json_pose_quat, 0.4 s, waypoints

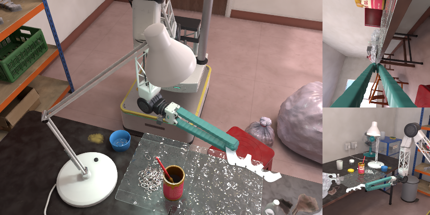R 735 465 705, 34 94 0, 0 0 -100, 1. Camera 1424 399 1578, -66 -21 -72, -30 95 0
{"arm": {"position": [0.735, 0.465, 0.705], "rotation": [0.695, -0.698, 0.122, -0.122], "gripper": 0.001}}

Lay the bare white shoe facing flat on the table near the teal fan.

{"arm": {"position": [0.734, 0.464, 0.734], "rotation": [0.695, -0.698, 0.123, -0.122], "gripper": 0.000}}
